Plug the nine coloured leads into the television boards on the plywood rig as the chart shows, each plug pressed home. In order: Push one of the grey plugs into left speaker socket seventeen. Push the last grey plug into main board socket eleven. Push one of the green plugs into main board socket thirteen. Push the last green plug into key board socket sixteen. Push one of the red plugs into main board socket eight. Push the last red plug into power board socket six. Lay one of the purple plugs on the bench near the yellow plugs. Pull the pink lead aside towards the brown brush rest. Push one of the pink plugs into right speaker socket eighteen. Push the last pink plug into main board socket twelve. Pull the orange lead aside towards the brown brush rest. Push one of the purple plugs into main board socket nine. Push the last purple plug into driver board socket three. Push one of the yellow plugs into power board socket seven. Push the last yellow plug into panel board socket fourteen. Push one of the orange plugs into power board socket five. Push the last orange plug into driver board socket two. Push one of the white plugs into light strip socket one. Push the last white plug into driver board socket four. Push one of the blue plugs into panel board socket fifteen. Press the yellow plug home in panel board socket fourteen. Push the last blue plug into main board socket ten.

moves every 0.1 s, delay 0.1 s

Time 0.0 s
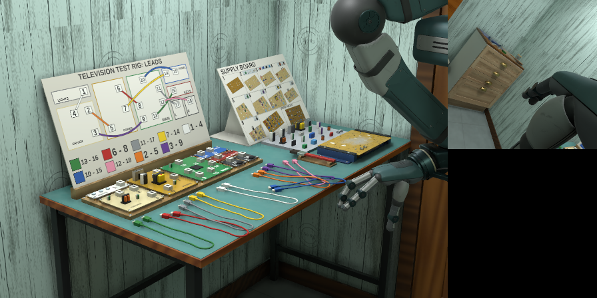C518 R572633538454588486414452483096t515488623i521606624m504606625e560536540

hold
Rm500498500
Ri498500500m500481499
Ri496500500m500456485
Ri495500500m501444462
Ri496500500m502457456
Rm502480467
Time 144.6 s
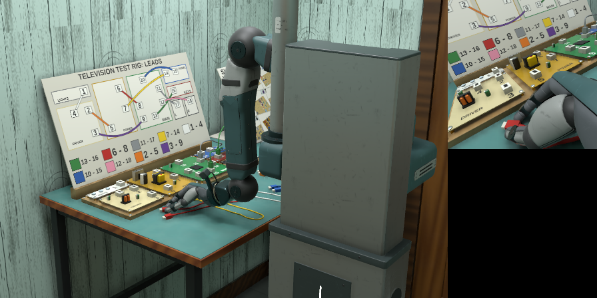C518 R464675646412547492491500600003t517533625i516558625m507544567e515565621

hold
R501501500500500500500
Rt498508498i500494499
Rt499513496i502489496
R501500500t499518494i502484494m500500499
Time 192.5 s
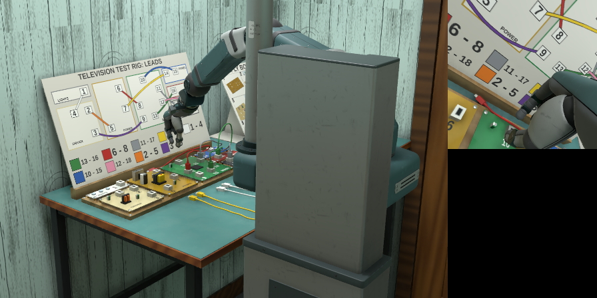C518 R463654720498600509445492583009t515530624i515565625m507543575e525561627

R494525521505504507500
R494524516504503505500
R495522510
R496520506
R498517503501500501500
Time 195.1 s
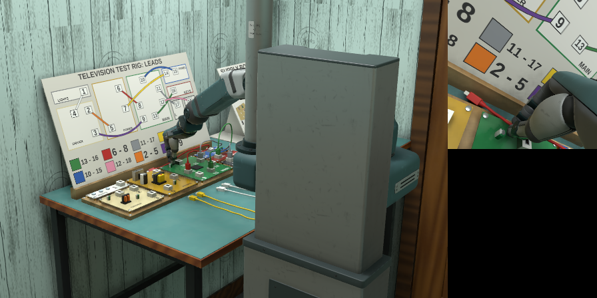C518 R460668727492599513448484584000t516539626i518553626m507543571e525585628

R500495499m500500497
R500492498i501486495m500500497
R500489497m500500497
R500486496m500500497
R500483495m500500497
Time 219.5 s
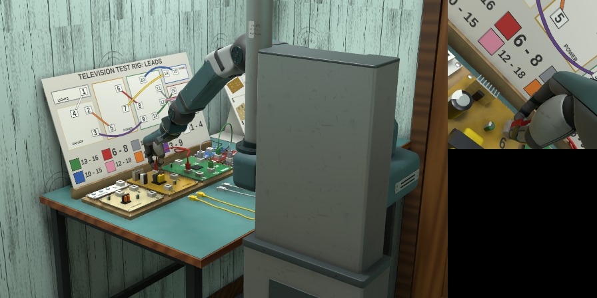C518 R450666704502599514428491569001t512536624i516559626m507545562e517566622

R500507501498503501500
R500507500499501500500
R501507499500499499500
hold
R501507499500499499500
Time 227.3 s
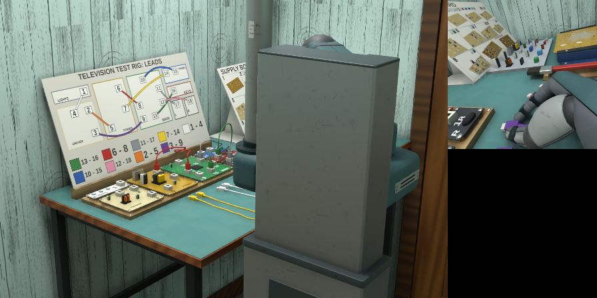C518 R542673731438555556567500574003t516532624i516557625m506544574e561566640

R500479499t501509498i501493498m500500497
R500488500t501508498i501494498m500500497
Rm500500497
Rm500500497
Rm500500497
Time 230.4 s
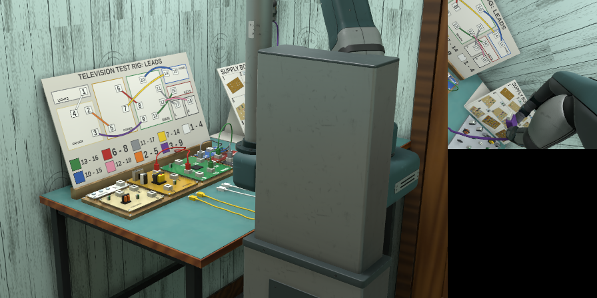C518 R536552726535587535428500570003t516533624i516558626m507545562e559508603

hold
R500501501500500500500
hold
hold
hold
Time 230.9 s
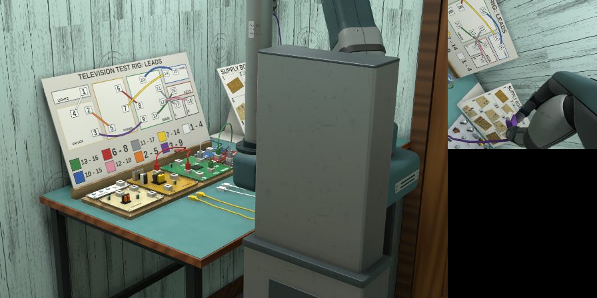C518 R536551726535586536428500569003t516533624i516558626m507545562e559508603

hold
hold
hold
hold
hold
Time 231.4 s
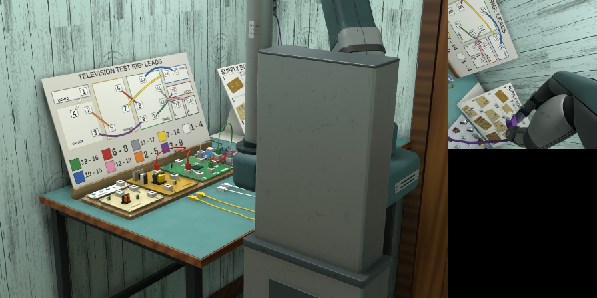C518 R536552726535587536428500570003t516533624i516558626m507545562e559508603

hold
hold
hold
hold
R497500490495501500500t502507499
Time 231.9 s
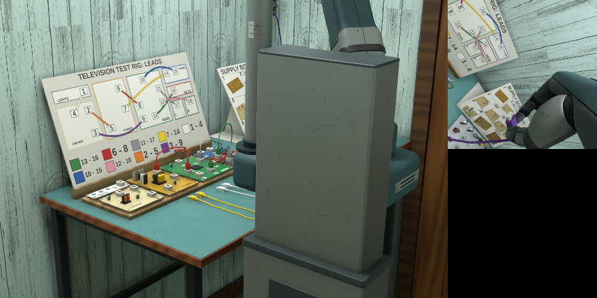C518 R536552726535587536428500570003t516533624i516558626m507545562e559508603

R494501480490501501500
R492501475488502501500t502508498i501492497
R493501476488502501500t501510497i501490497
R493501476488503501500t500512496i501489496
R492502476488503500500t501513496i502487496
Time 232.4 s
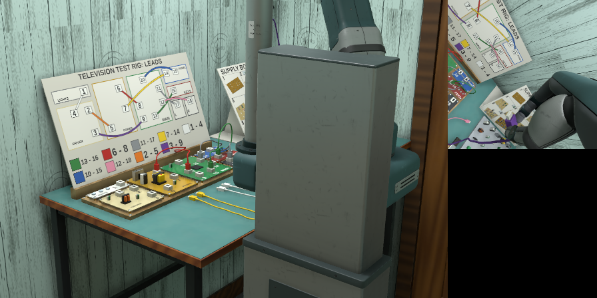C518 R532553713534593516431514571002t517534624i516558626m507545562e558507601

R492502476488503500500t501514495i503485494
R492502476488503500500t501516494i503483493
R492502476488503500500
R492501477489503499500i502484494
R495501485493502500500t501514495i502486495
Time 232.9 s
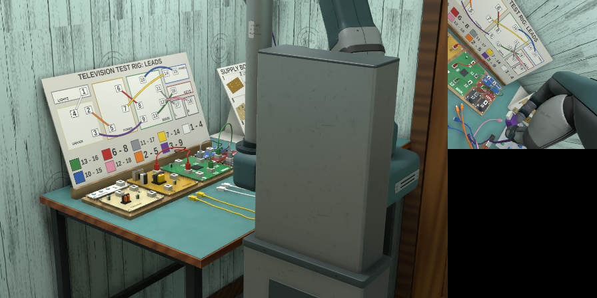C518 R527554700535594496435528570002t517534624i516557625m507545562e556507600

R498500495497501500500t501513496i502488496
R500500499t500507498i501492498
R500500500t500506499i501493498
Rt500506498
hold
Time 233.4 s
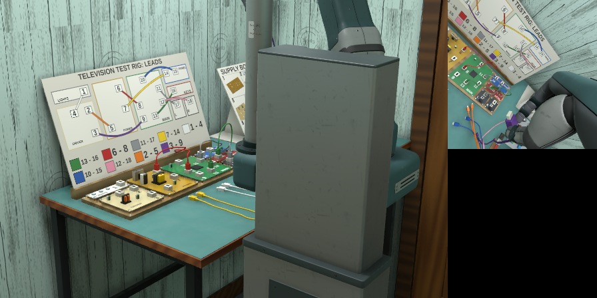C518 R527554700535594494435528570003t517533624i516558626m507545562e556507600

hold
hold
hold
hold
R501494500
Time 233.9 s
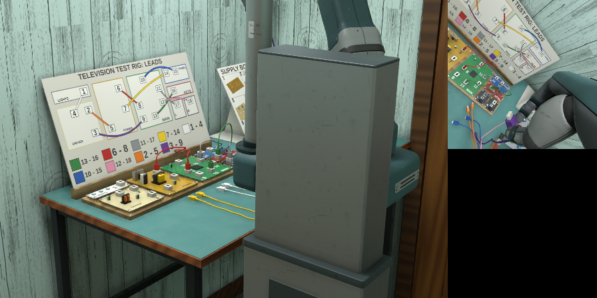C518 R527554700535594494435528570003t517533624i516558626m507545562e556507600

R501488500
R501485500500501500500
R501486501
R502486501
R502486500
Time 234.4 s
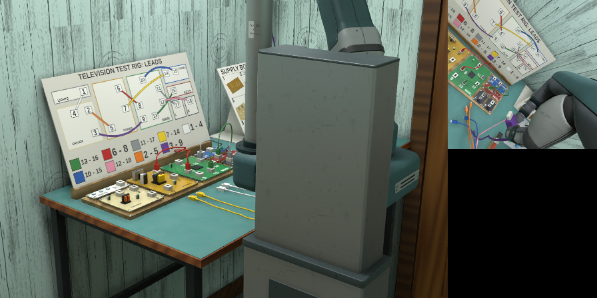C518 R527547700535594494435528571003t517533624i516558626m507545562e556508602

R502485500t500508498i502492497
R501485500500501500500t500510497i502490496
R501485501t500512497i502489496
R502486501t501513496i502487496
R502492500t501515495i502486495
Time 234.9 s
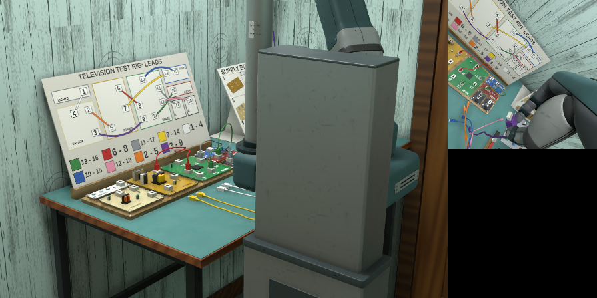C518 R528540700534594494436528571002t516534624i516558626m507545562e555510604

R501497500t501516495i502484494
hold
hold
hold
hold
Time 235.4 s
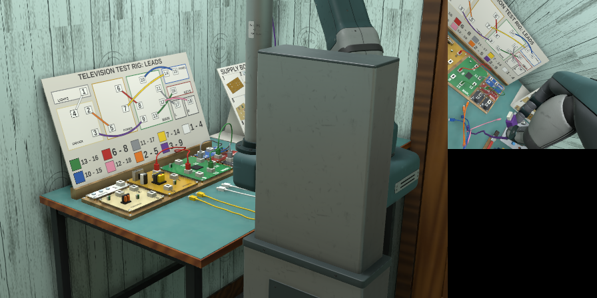C518 R528539700534594494436528571002t516534624i516558626m507545562e555510605

hold
hold
hold
hold
hold
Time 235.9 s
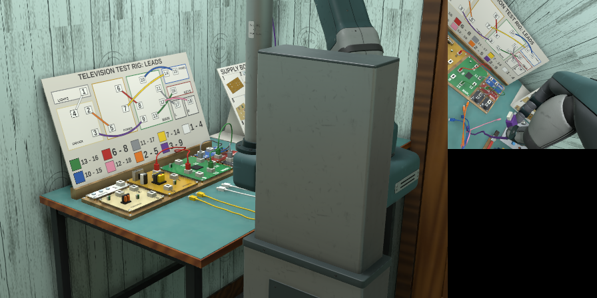C518 R528539700534594494436528571002t516534624i516558626m507545562e555510605

hold
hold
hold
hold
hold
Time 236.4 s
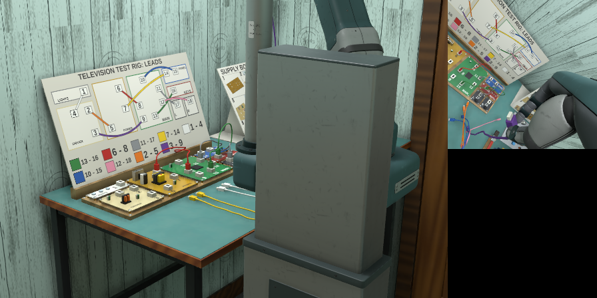C518 R528539700534594494436528571002t516534624i516558626m507545562e555510605

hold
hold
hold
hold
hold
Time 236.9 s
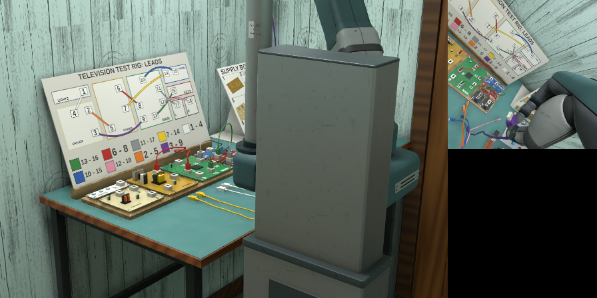C518 R528539700534594494436528571002t516534624i516558626m507545562e555510605

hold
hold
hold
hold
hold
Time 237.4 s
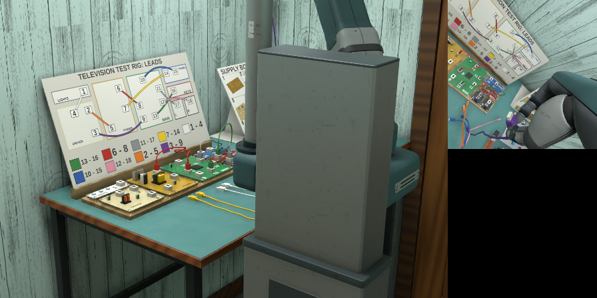C518 R528539700534594494436528571002t516534624i516558626m507545562e555510605

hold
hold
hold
Rt502516494
hold
hold
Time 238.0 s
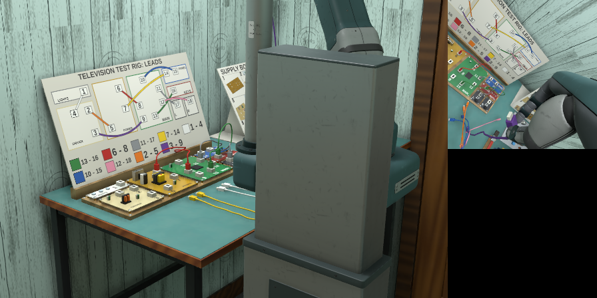C518 R528539700534594494436528571002t516534624i516558626m507545562e555510605

hold
hold
hold
hold
hold
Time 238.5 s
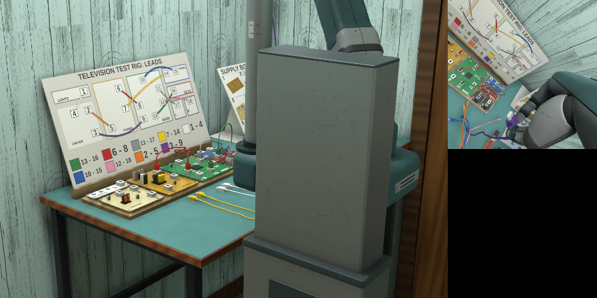C518 R528539700534594494436528571002t516534624i516558626m507545562e555510605

hold
hold
hold
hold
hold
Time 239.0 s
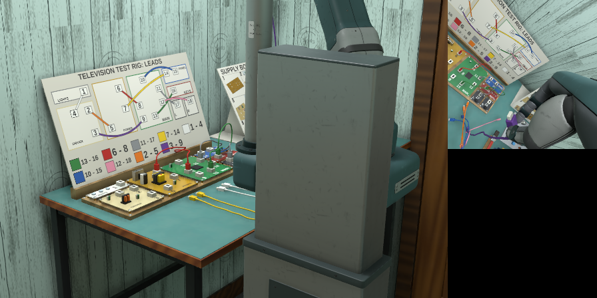C518 R528539700534594494436528571002t516534624i516558626m507545562e555510605

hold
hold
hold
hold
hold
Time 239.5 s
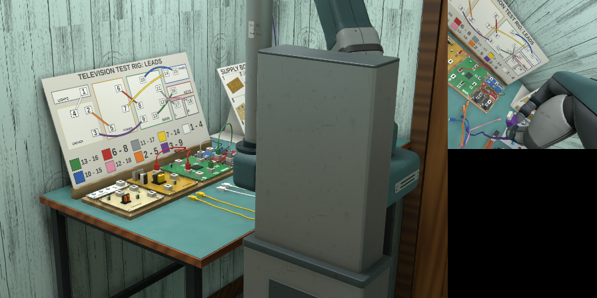C518 R528539700534594494436528571002t516534624i516558626m507545562e555510605

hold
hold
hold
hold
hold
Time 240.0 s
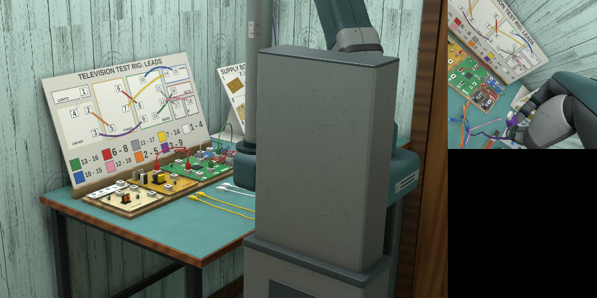C518 R528539700534594494436528571002t516534624i516558626m507545562e555510605

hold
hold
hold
R501515499502500501500
R502530499504500501500
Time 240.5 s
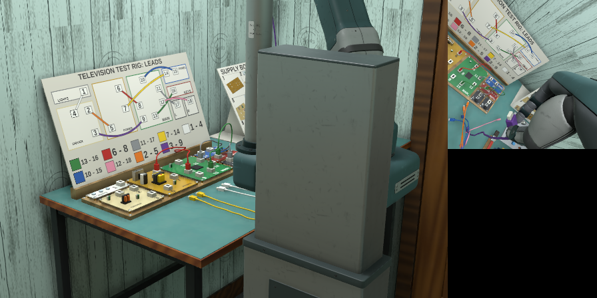C518 R528541700534594495436527572002t516534624i516558626m507545562e556509603

R502537499505501502500
R502537499506501502500
R500537498506500502500
R499536496506499502500
R495534490505498502500
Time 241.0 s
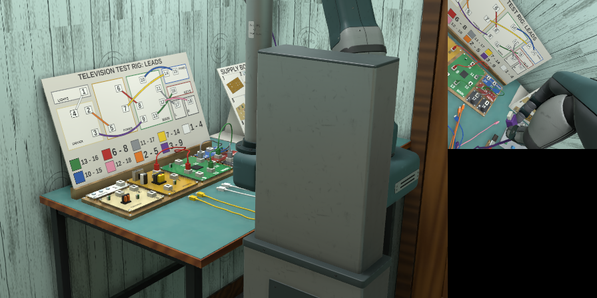C518 R529559700532595503436519574002t516534624i516558626m507545562e558503594

R491533483505497502500
R485531475505496502500t501513496i502487495
R480528468505494502500t501512496i502488496
R477528464504493502500t501506498i501493498
R476529463504493502500
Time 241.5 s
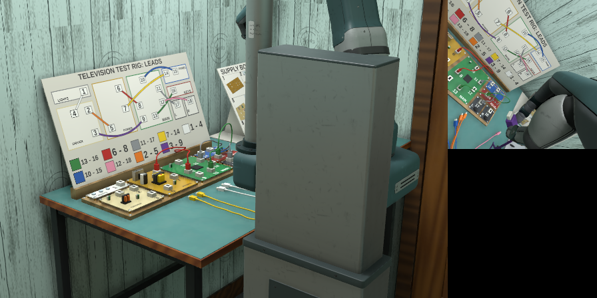C518 R521576687528595514429510570002t516534624i516558626m507545562e559498583

R476532463504493502500t501508498i502491497
R476534464503493502500t501510497i502489496
R477538466503493502500t501512496i502487495
R477540468502493502500t501514495i502486495
R478543468502492501500t501516495i502485495
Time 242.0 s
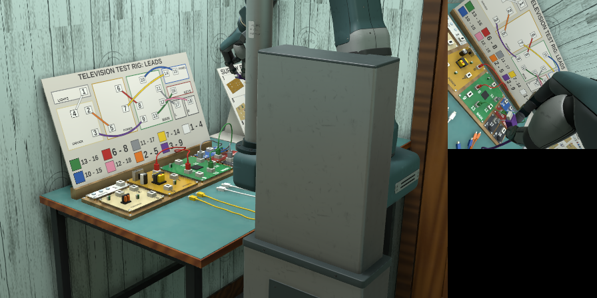C518 R509595671523595524421504561002t517534624i516557625m507545562e558497577

R478544469502492501500t501516494i503484494
R479544470502493502500t501514495i503486495
R480545472502493502500t501516495i503484494
R482545474502493501500
R483546477501493500500
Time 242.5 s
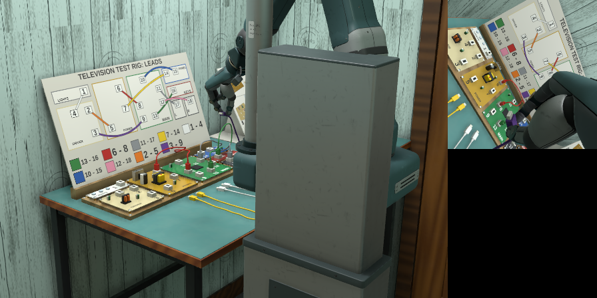C518 R500615658518594529414500551002t516535624i517558626m507545562e550500583

R485547479501493500500
R486547481501494500500t501514495i502485494
R486547481501494500500t501515494i502483493
R486547482501494500500
R488545483501494500500t502516494i503484494
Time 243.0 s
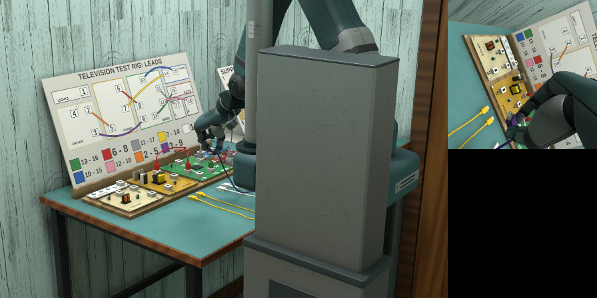C518 R492640649515593533409500541002t516534624i516558626m507545562e535511595

R489542485501494500500
R491537487502495500500
R493534489502496500500t501513496i501487495
R496531492502497500500t501512497i501488496
R497528494501497500500t501506498i500493498
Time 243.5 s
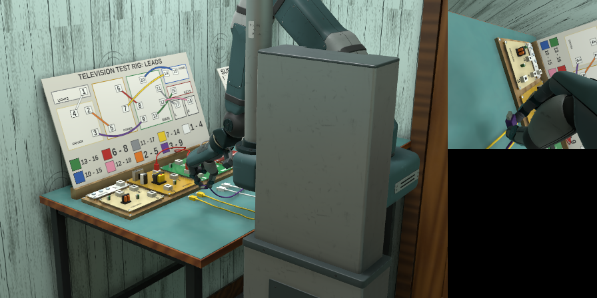C518 R488660643512592537405500533002t516534624i516558626m507545562e523525604

R497526495501497500500t501507498
R497523495501497500500
R498520496501498500500
R499517497
R499510498
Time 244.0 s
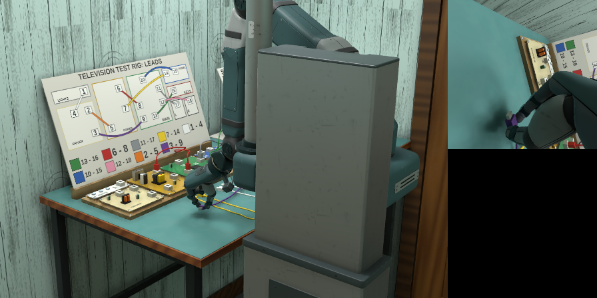C518 R487672641511591539404500529003t517534624i516558626m507545562e517536608

R499504499
Ri501492497
Rt500507498
Rt500508498
R500500500t500504499i500496499
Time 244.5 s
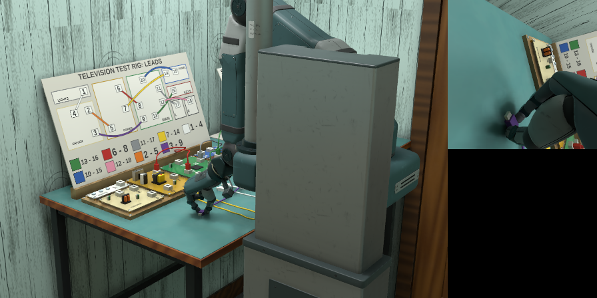C518 R486674640511592539404499529003t517534624i516558626m507545562e516537608

Rt500499500i500501500
Rt500498500i499503500
Rt500496500i499505500
Rt500494500i500508500m500500502
Rt499495500m500498507
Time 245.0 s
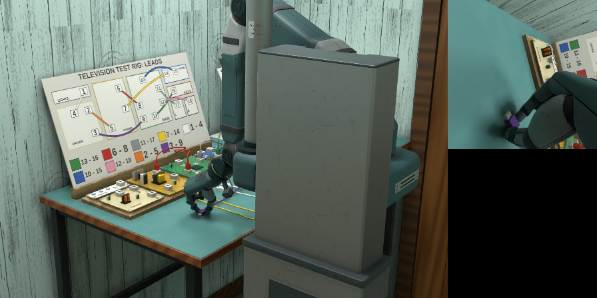C518 R486674640511592539404499529009t516530624i515563626m507545563e516537608

Rt499498500i500503500m500499505
Rm500499507
R500490500m500500505
R500477500m500500505
R504468503499501499500
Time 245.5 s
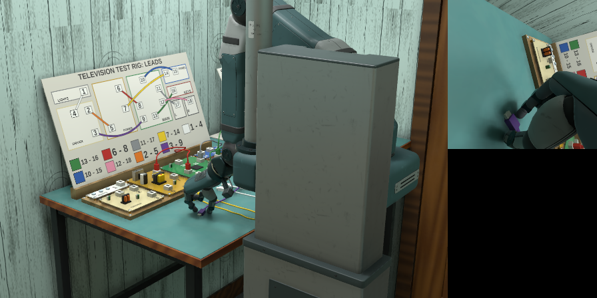C518 R486671640511592539404499529012t516528624i515566626m507543571e518533606

R509467507498504499500m500500502
R516467517495509499500
R523467525492513498500
R529466531490517498500
R533466534489519498500
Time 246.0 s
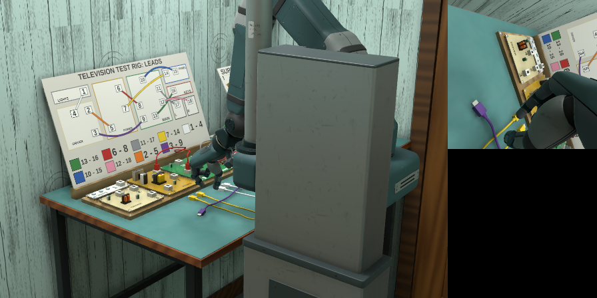C518 R494655647518594529409504542012t516528624i515566626m507543574e532517602

R535467536489519498500
R536467538489520498500
R537467538489520499500
R538467538490520499500
R538467538490520500500
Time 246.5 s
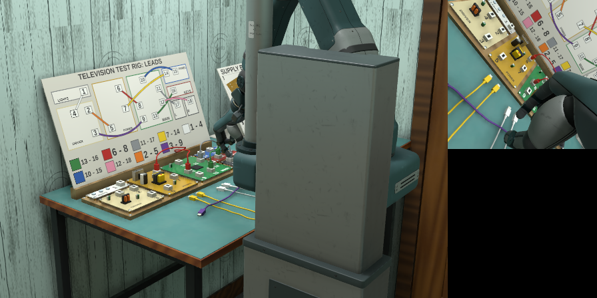C518 R511638664525597503429516568012t516528624i515566626m507543574e547509600

R538468537490520500500
R529476527493515500500
R515489513
hold
hold
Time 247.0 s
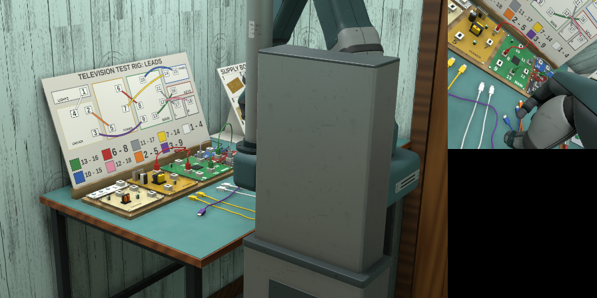C518 R524626675523596486447525581012t516528624i515566626m507543574e553508601

hold
hold
R501500500
hold
R501500500
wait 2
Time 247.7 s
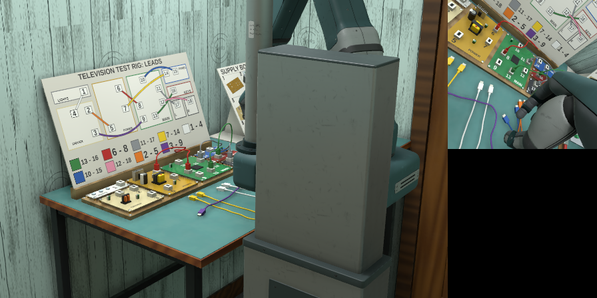C518 R524626675523596486447525581012t516528624i515566626m507543574e553508601

R515500503495514503500
R531501507491528505500
R539501509489535506500
R540500508491535506500
R540500507493535506500
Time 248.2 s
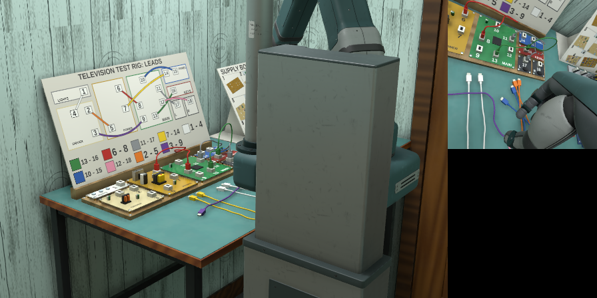C518 R537627677504594467483534593012t516528624i515566626m507543574e558509604

R540500507495535506500
R541500506496535506500
R541500505497534506500
R541500504499532506500
R540501504500531506500
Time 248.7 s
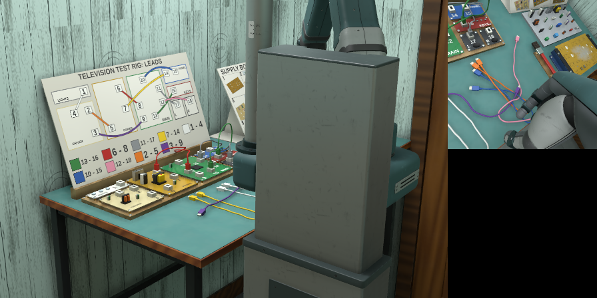C518 R556627680472591468535540584012t516528624i515566626m507543574e567509605

R540501504501529505500
R537501503502526505500
R525500502502516503500
R511500500501506501500
R503500500500501500500
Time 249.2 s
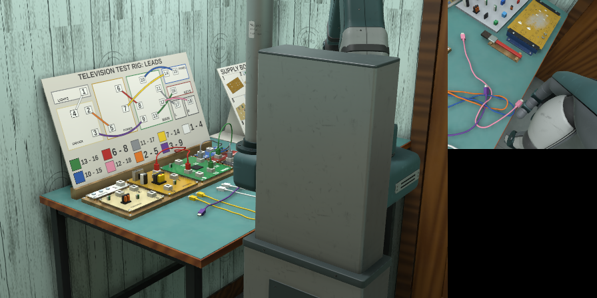C518 R569627681457589483560542568012t516528624i515566626m507543574e573508604

hold
R498501498500498500500t499504501i500495500
R483506488500489498500
R467512478499479496500t500504500
R458515472500473495500t501504499i501495499
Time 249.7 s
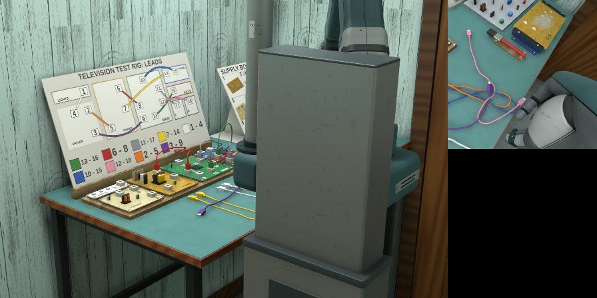C518 R561630675464590475548541578006t515532625i515562626m507543574e570508603

R456515471501471495500t500502500i500499500
R455515471501469495500
R455514471502467495500
R454515469503466494500
R453515468505465495500
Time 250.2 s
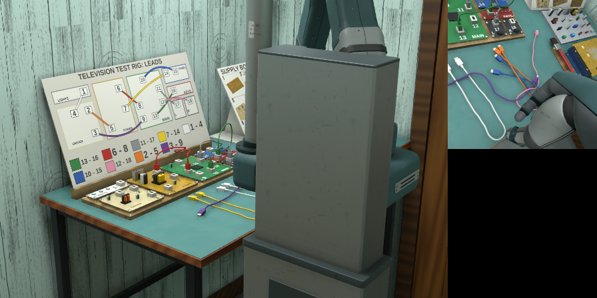C518 R542637662489593465506536593004t515533625i515561626m507543574e560507601

R453515467506464495500
R453515467507462495500
R453515466509462495500
R456514467509465496500
R470509478506477498500
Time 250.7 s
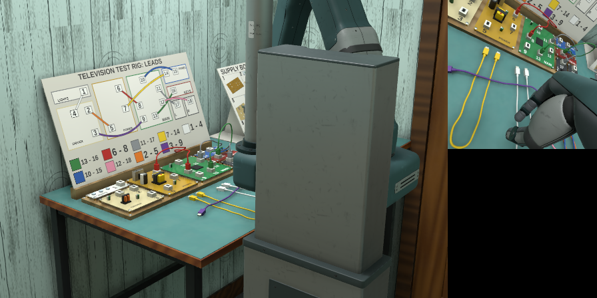C518 R519646645519597482446525580004t515533625i515561626m507543574e548508599

R486504490
hold
hold
hold
hold
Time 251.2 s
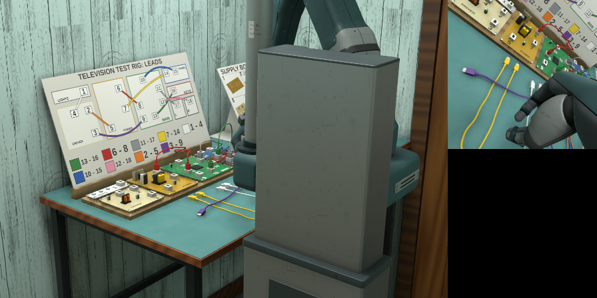C518 R517646644519597484443524579004t515533625i515561626m507543574e546509599

R499499500
hold
R499499500
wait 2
R500500500
B503500500
B512500500
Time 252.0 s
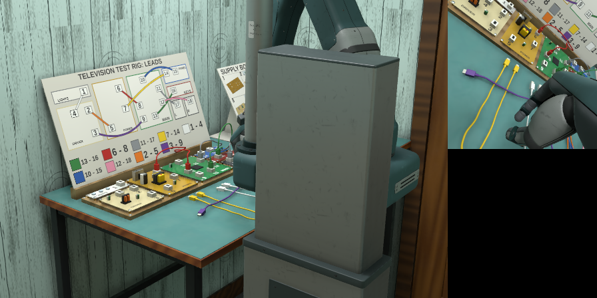C518 R517646644519597484443524579004t515533625i515561626m507543574e546509599

B525500501
B538500501
B549500501
B557500501
B564500501
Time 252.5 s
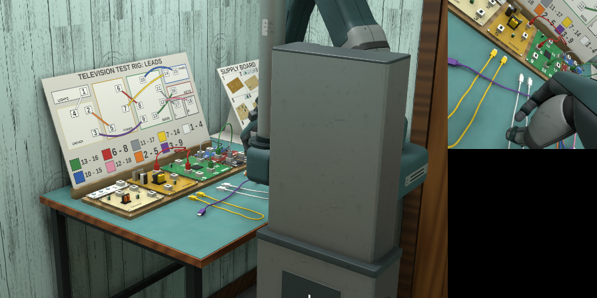C518 R530646660519597484443524578004t515533625i515561626m507543574e559509614

B566500501
B567500501
B563500502
B558500502
B548500501
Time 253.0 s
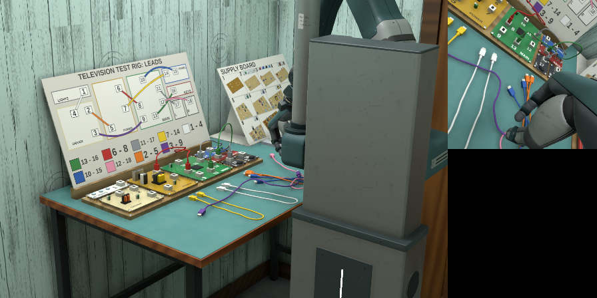C518 R551646685519597484443524578004t515533625i515561626m507543574e579509639

B537500501
B524500501
B512500500
hold
hold
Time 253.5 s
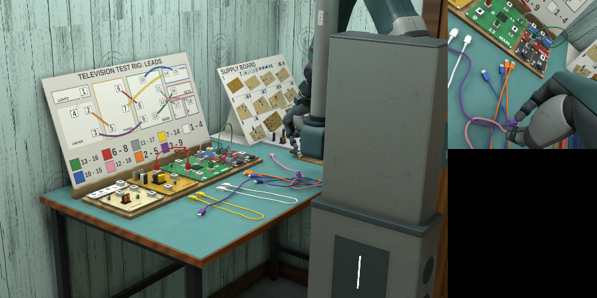C518 R557646694519597484442525578004t515533625i515561626m507543574e586509648

hold
hold
R498515502502492498500
R495530503505483495500
R494538504507479494500
